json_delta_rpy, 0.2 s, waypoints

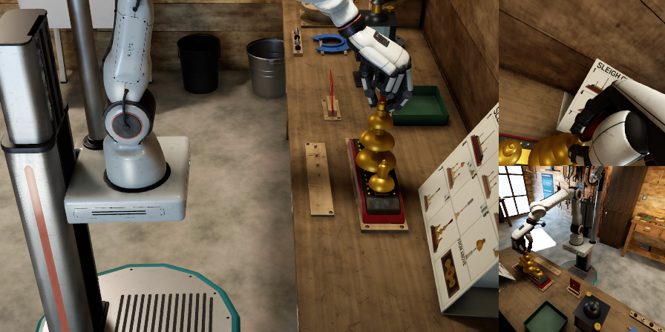R 664 -23 239, 0 1 -100, 93 -37 0, 15, tips 21 48 176, 34 85 178, 8 85 178, -14 61 79, -31 59 72. Base. Camera 326 -1452 1040, 1 82 -57, 100 -2 -1

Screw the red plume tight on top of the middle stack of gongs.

{"arm": {"position": {"x": 0.2, "y": 0.8, "z": 0.1}, "rotation": {"roll": -0.4, "pitch": 0.3, "yaw": -16.5}, "grip": 0.00, "thumb": {"thumb_x": 2.0, "thumb_y": 19.1, "thumb_z": -5.9}, "index": {"index_x": -1.8, "index_y": -8.8, "index_z": -2.7}, "middle": {"middle_x": -0.1, "middle_y": -8.7, "middle_z": -3.4}, "ring": {"ring_x": -0.2, "ring_y": 0.4, "ring_z": -0.3}, "little": {"little_x": 0.6, "little_y": 0.0, "little_z": 0.0}}, "base": {"forward": 0.0, "left": 0.1, "turn_left": 0.0}}
